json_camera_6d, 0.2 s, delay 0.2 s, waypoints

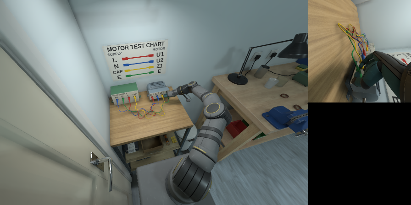R 103 -45 901, -29 18 94, -95 8 -31, 8, tips 15 25 90, 15 54 92, 6 37 62. Base. Head -14 48. Camera 693, 0 -67 -74
{"arm": {"position": [0.103, -0.045, 0.901], "rotation": [0.134, 0.980, -0.148, -0.947, 0.083, -0.311], "gripper": 0.008, "thumb": [0.015, 0.025, 0.090], "index": [0.015, 0.054, 0.092], "middle": [0.006, 0.037, 0.062]}, "base": [0.000, 0.000, 0.000], "head": [-0.252, 0.831]}

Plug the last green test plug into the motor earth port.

{"arm": {"position": [0.117, -0.035, 0.895], "rotation": [0.128, 0.981, -0.148, -0.948, 0.077, -0.310], "gripper": 0.008, "thumb": [0.015, 0.025, 0.090], "index": [0.014, 0.054, 0.092], "middle": [0.005, 0.037, 0.062]}, "base": [0.000, 0.000, 0.000], "head": [-0.252, 0.831]}
